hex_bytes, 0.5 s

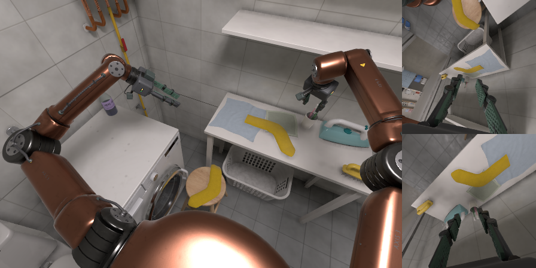R 497 567 594, 36 89 29, -62 0 78, 50. L -116 546 606, 73 68 11, -12 -3 99, 40. Camera 1719, 0 80 60, 100 0 0

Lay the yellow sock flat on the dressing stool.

8668038D47FF8007FFA3A7F97FD7EF7FF8007FFB4F
